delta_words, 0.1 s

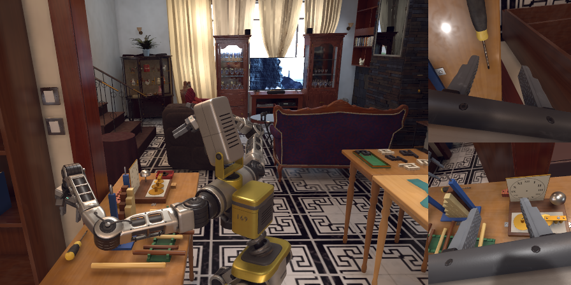R -198 408 1501, -85 50 -17, -19 0 98, 58. L -574 621 1094, -26 95 19, -92 -30 26, 58. Base. Camera 1553, -1 29 96, 100 2 0

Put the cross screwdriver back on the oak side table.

R right 0 L left 1 up 51 near 2 tipnear 1 cw 11 tipleft 11
